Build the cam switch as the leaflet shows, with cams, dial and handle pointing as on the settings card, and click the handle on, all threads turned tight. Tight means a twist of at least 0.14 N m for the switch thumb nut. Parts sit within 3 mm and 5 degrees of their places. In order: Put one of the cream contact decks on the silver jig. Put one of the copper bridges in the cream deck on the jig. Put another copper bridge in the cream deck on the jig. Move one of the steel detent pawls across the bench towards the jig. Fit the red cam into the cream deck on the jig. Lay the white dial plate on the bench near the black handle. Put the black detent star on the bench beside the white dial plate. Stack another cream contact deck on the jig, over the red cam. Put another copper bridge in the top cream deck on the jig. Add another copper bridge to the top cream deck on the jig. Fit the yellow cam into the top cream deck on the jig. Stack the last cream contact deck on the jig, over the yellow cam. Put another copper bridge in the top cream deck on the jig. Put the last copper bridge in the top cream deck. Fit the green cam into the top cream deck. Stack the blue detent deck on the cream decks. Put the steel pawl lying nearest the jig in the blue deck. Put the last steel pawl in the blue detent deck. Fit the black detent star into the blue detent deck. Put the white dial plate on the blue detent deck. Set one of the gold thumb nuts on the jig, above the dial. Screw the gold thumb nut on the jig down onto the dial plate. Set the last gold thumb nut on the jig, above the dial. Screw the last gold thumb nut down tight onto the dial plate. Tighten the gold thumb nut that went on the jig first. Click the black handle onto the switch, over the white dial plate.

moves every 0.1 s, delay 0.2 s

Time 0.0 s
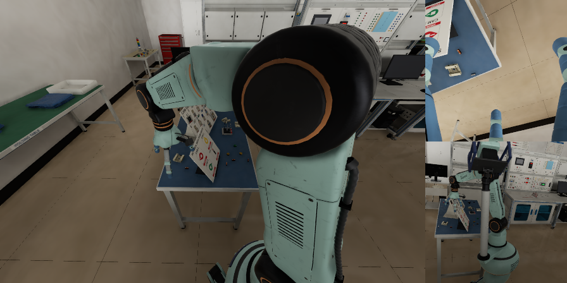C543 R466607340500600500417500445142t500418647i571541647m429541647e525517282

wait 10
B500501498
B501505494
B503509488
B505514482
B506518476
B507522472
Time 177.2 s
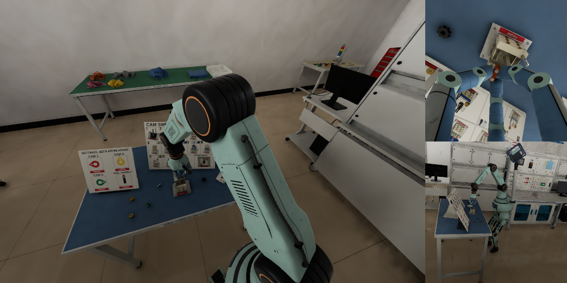C543 R464658354501600500402501481008t500487647i509506646m489507646e506535306

hold
R501502500
R500506499
R500514499
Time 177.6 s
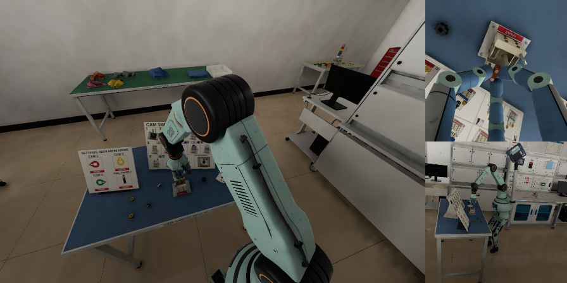C543 R464658354500600500402500481008t500487647i509506646m489507646e506535306

R500522500
R500526501
R500525500
R500517500
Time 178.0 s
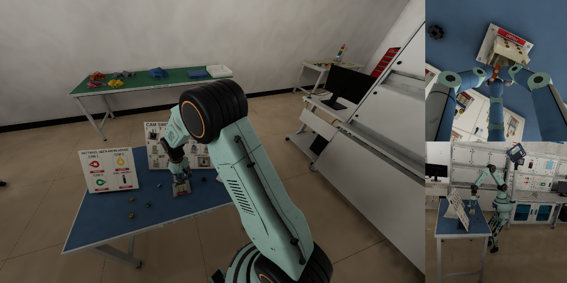C543 R464668354500600500402500481008t500487647i509506646m489507646e503539309

R500508500t500504499i500498500m502497499
Rt500501500i500499500m501499500
Rt500499500i501501500m499501500
Rt500499499m498501500
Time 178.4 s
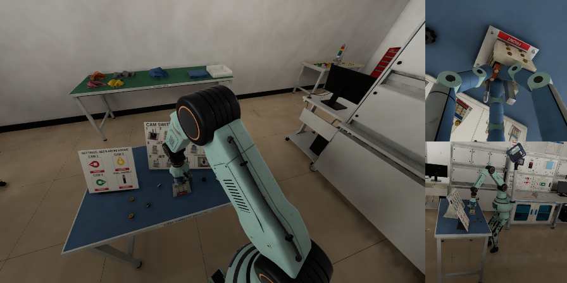C543 R464671354500600500402500481009t500486647i509506646m490507646e501542311

Rt500499499i501501500
hold
Rt500497500i503502500m496502501
Rt500498500i503502500m495502501
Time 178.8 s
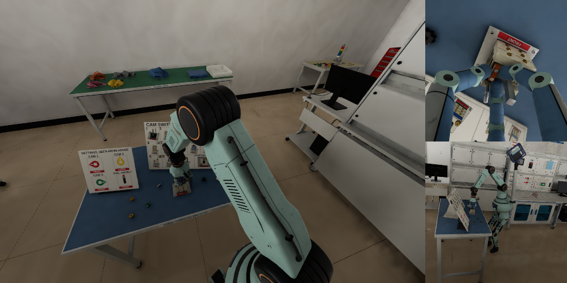C543 R464671354500600500402500481011t500484647i510506646m489507645e501542311

Ri504502500m495502501
R500500500m495502501
Rm495502501
R500499500
R500497500t500498500i505502501m493503502
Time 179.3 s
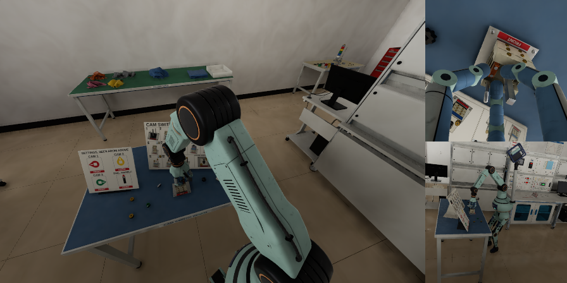C543 R464671354500600500402500481016t500483647i513508645m487508645e501542311

R500494500i504502501m493503502
R500492500i502501501m498501501
R500494500m502499500
hold
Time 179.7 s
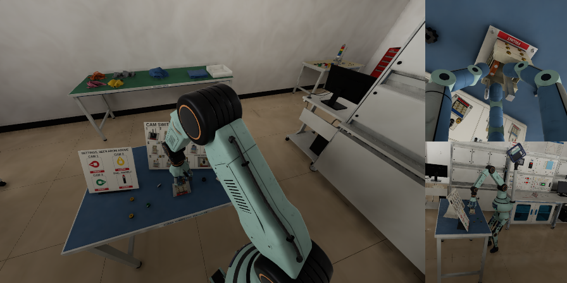C543 R464668353500600501402500481025t500481647i517510647m481511647e502540310

hold
hold
R500486500
R502470500500502500500t500498500i502501500m499501500
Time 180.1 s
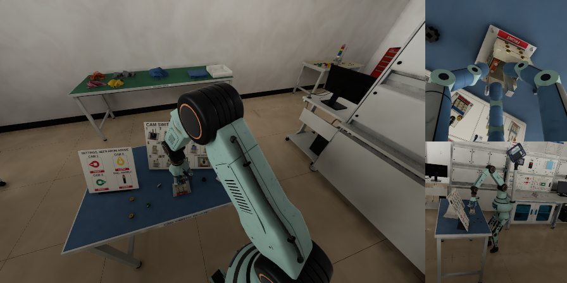C543 R464668353500600500402500481023t500481647i516509647m483510647e502540310

R511460500500507500500
R524462500500513500500
R542473502499519500500
R557489504499525500500
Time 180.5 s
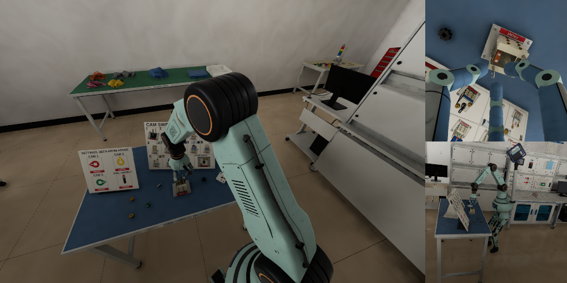C543 R471651354499600501400500495026t500479647i518510647m482510647e510531303

R564497507500529500500
R564500509500532499500
R562501512499534499500
R561501515500535499500
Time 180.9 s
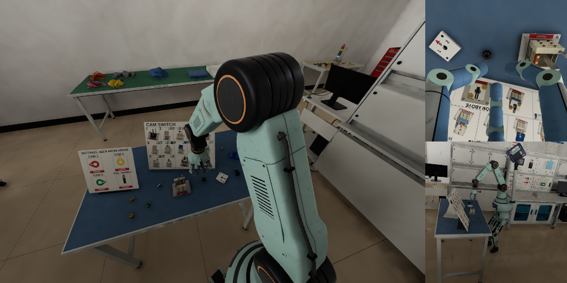C543 R498650357499600500408499539026t500479647i518510647m482511647e522525301

R562500519500537499500
R560500521500537499500
R560500525500538499500
R557500527500537499500
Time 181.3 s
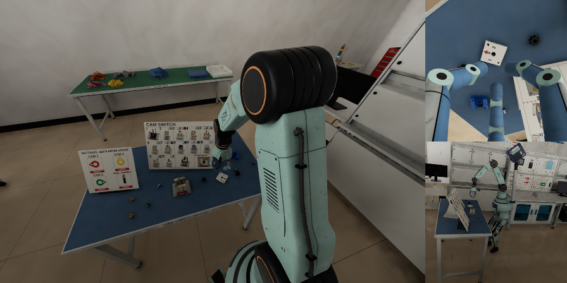C543 R525650365499600500443500582026t500479647i518510647m482511647e532525304

R556501530500538499500
R554502533500537499500
R553505536501536499500
R551511537501535499500
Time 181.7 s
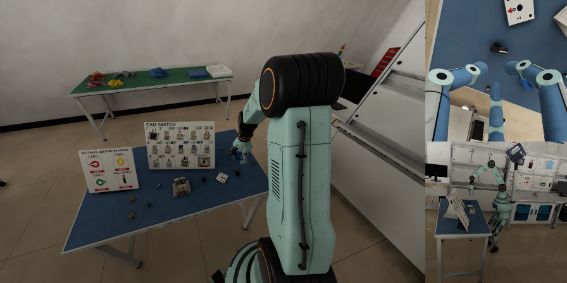C543 R547650377499600500490500599026t500479647i518510647m482511647e542529312

R547521537500533499500
R540531536500530499500
R530543529501527499500
R521551521501524499500
